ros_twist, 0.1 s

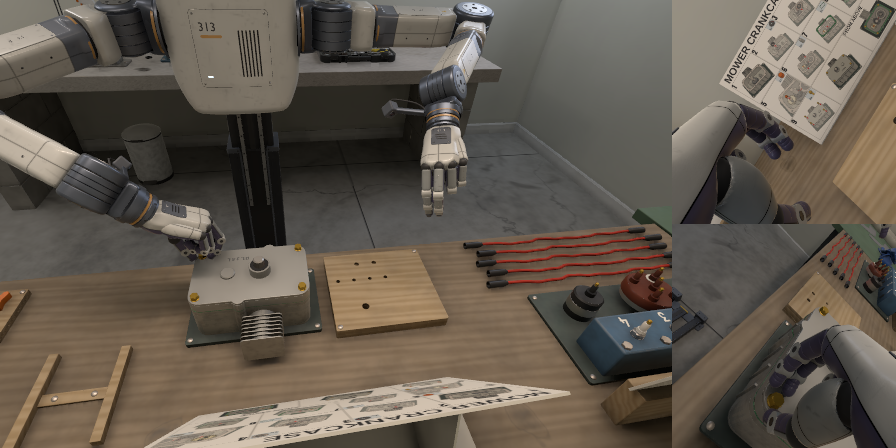R 458 -85 115, -1 6 -100, -17 98 6, 19, tips 15 30 125, 24 64 125, 7 63 125, -9 40 66, -22 39 59. L 489 361 218, 32 10 -94, -86 44 -25, 50, tips 15 -15 124, 24 -79 126, 6 -79 125, -10 -40 66, -21 -39 60. Base. Camera 991 80 604, -76 14 -63, 16 99 3

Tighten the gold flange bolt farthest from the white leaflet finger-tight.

right_twist: {linear: {x: 0.000, y: 0.000, z: 0.000}, angular: {x: 0.00, y: 0.00, z: 0.00}}
right_gripper: {position: 0.009}
right_thumb: {thumb_x: 0.000, thumb_y: 0.000, thumb_z: 0.000}
right_index: {index_x: 0.000, index_y: -0.014, index_z: -0.007}
right_middle: {middle_x: 0.000, middle_y: -0.015, middle_z: -0.008}
right_ring: {ring_x: 0.000, ring_y: 0.000, ring_z: 0.000}
right_little: {little_x: 0.000, little_y: 0.000, little_z: 0.000}
left_twist: {linear: {x: 0.000, y: 0.000, z: 0.000}, angular: {x: 0.00, y: 0.00, z: 0.00}}
left_gripper: {position: 0.050}
left_thumb: {thumb_x: 0.000, thumb_y: 0.000, thumb_z: 0.000}
left_index: {index_x: 0.000, index_y: 0.000, index_z: 0.000}
left_middle: {middle_x: 0.000, middle_y: 0.000, middle_z: 0.000}
left_ring: {ring_x: 0.000, ring_y: 0.000, ring_z: 0.000}
left_little: {little_x: 0.000, little_y: 0.000, little_z: 0.000}
cmd_vel: {linear: {x: 0.000, y: 0.000}, angular: {z: 0.00}}
